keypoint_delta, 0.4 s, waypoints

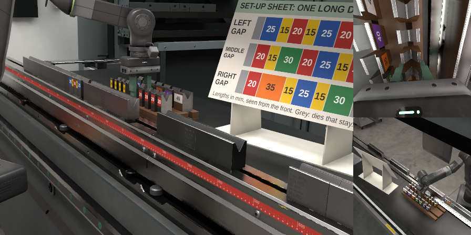R -103 287 1344, 0 100 0, -83 0 -56, 36. Base. Camera 339, 1 25 97, 100 -3 0

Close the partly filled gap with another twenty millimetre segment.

R500442500491501495508501506
